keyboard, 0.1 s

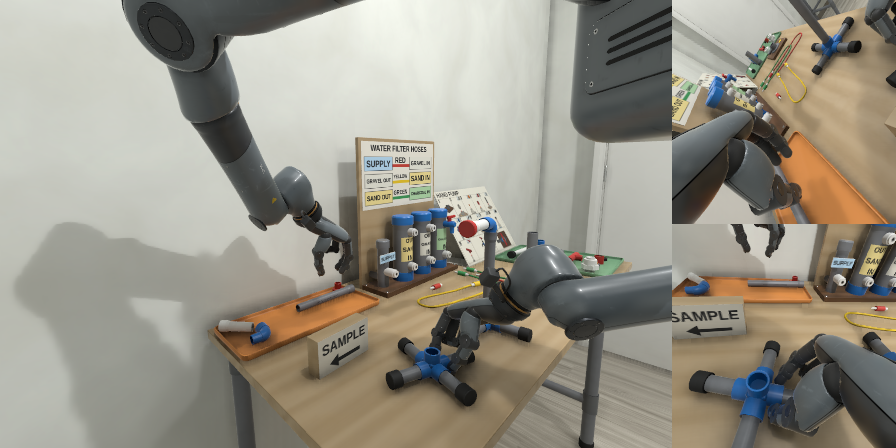R 182 331 516, -45 87 -19, -24 9 97, 12, tips 17 26 123, 25 64 125, 6 44 68, -13 42 60. L -20 218 716, -13 97 21, -87 -1 -49, 33, tips 17 -22 123, 26 -72 125, 6 -72 125, -13 -40 66. Camera 351, -1 16 99, 100 4 0

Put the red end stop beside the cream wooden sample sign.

R> x12 thumb 1 2 0 index 0 -2 -1 L> d2 f5 w25 i1 q7 l1
